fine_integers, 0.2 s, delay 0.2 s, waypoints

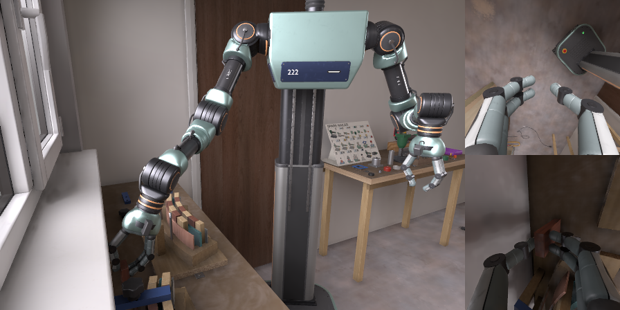R 584 -509 894, 24 -37 -90, -50 74 -44, 20, tips 0 -19 146, 12 18 147, -12 17 147. L 305 298 1018, 0 0 -100, -75 -66 1, 23, tips 0 21 145, 12 -19 146, -12 -19 146. Base. Camera 1169 -206 1320, -97 -7 -25, -7 100 -1
58426,-50887,89353,-8604,28126,-6514,1976,0,-1897,14564,1152,1838,14687,-1151,1741,14683,30531,29821,101758,28585,-12898,-29,2333,0,2095,14525,1151,-1948,14636,-1152,-1948,14636,0,0,0

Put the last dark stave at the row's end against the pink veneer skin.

58411,-50859,89400,-8606,28129,-6517,85,0,-1597,14564,1151,1238,14687,-1151,1141,14683,30580,29842,101739,28676,-12873,-11,2415,0,2176,14515,1152,-1945,14626,-1151,-1945,14626,-3,21,4
